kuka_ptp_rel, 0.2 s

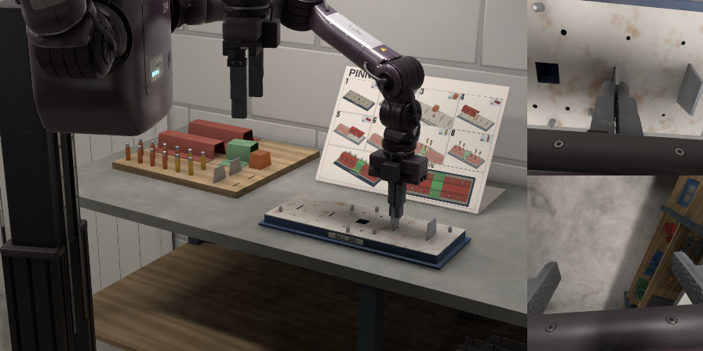R joints 2 137 27 126 -75 52 145, 350 -273 429, 0 0 -100, 0 100 0, 110. L joints 87 33 -113 72 -66 5 17, 557 232 70, 0 0 -100, 92 -39 0, 2. Torso joints 838. Base. Camera 593 -1474 746, -17 93 -33, 98 18 -1

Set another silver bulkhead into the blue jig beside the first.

L: PTP_REL {A1 -0.55, A2 -0.17, A3 -0.09, A4 -0.37, A5 0.47, A6 -0.18, A7 -0.13}
L: GRIP(0.0)
